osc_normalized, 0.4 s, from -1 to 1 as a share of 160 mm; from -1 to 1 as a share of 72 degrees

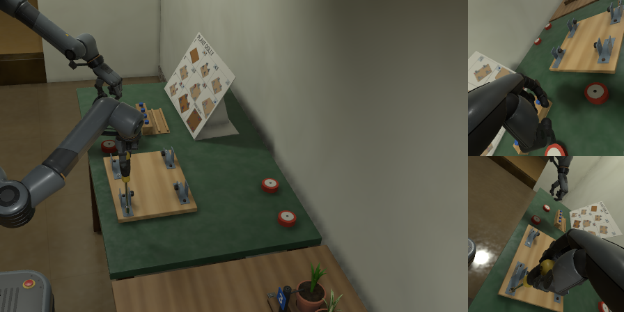R 526 -140 1041, 0 -3 -100, 9 100 -3, 24, tips 19 27 126, 25 66 126, 6 68 121, -14 43 56. L 495 372 946, 1 1 -100, -86 50 0, 8, tips 17 -29 107, 25 -64 109, 6 -44 75, -13 -40 67. Base. Camera 485 -1478 2022, 22 78 -58, 97 -20 9

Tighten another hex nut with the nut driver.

[0.002, -0.009, -0.005, 0.004, -0.003, 0.281, 0.82, 0.010, 0.000, 0.000, 0.000, 0.000, 0.000, 0.000, 0.000, 0.000, 0.000, 0.000, 0.000, 0.000, 0.000, 0.000, 0.000, 0.000, 0.000, 0.83, 0.000, 0.000, 0.000, 0.000, 0.000, 0.000, 0.000, 0.000, 0.000, 0.000, 0.000, 0.000, 0.000, 0.000, 0.000]
